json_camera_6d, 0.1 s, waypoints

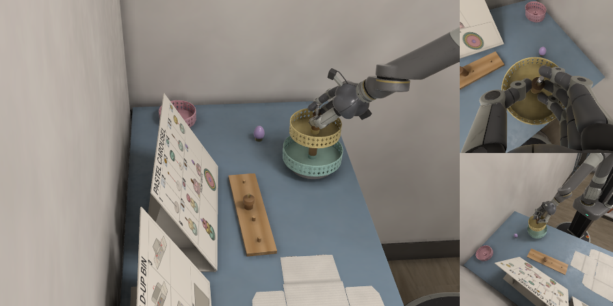R 254 -104 1880, -58 32 75, 50 -58 64, 18, tips 0 -20 175, 30 13 177, 0 22 178, -30 14 177. Base. Camera 1245, 1 -79 -61
{"arm": {"position": [0.254, -0.104, 1.880], "rotation": [-0.637, -0.751, -0.174, 0.504, -0.576, 0.643], "gripper": 0.018, "thumb": [0.000, -0.020, 0.175], "index": [0.030, 0.013, 0.177], "middle": [0.000, 0.022, 0.178], "ring": [-0.030, 0.014, 0.177]}, "base": [0.000, 0.000, 0.000]}

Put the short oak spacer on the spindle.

{"arm": {"position": [0.254, -0.102, 1.881], "rotation": [-0.643, -0.745, -0.179, 0.504, -0.587, 0.634], "gripper": 0.005, "thumb": [0.000, -0.019, 0.175], "index": [0.030, 0.014, 0.177], "middle": [0.000, 0.021, 0.178], "ring": [-0.030, 0.014, 0.177]}, "base": [-0.001, 0.000, 0.000]}
